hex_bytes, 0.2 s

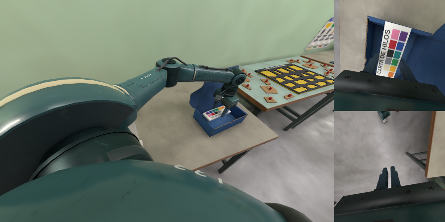R 474 296 -11, 0 100 0, -37 0 93, 9. L 291 449 432, -1 100 -1, -43 1 91, 55. Base. Head 48 46. Camera 557, 0 72 69, 100 0 0

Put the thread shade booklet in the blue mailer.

800800800800800800E9A75F7FC9818027FE81295E800800800800800
